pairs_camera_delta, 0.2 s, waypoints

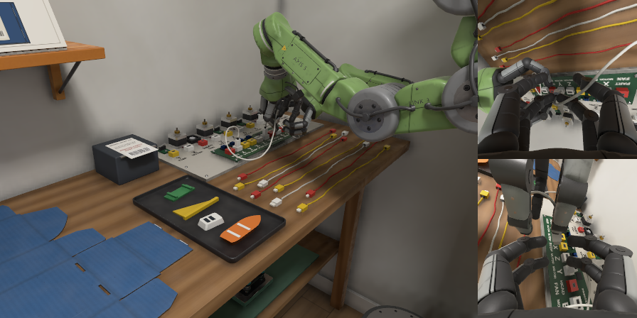R 114 -107 1042, -83 53 -17, -54 -72 42, 27, tips 18 -22 131, 18 22 131, -18 21 131, -18 -21 131. L 116 -112 994, 15 67 73, -83 49 -28, 38, tips 19 31 146, 18 -23 146, -18 -10 144, -18 6 142. Base. Camera 416, 1 -91 -41

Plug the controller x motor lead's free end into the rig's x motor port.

R: position x=+32 y=-7 z=+1 rotation rx=-0.1 ry=+0.0 rz=-0.1 grip=-1 thumb thumb_x=+0 thumb_y=+0 thumb_z=+0 index index_x=+0 index_y=+0 index_z=+0 middle middle_x=+0 middle_y=+0 middle_z=+0 ring ring_x=+0 ring_y=+0 ring_z=+0 | L: position x=+1 y=-1 z=+0 grip=+1 thumb thumb_x=+0 thumb_y=+0 thumb_z=+0 index index_x=+0 index_y=+0 index_z=+0 middle middle_x=+0 middle_y=+18 middle_z=-10 ring ring_x=+0 ring_y=-17 ring_z=-10 | base forward=+0 left=+0 turn_left=+0.0
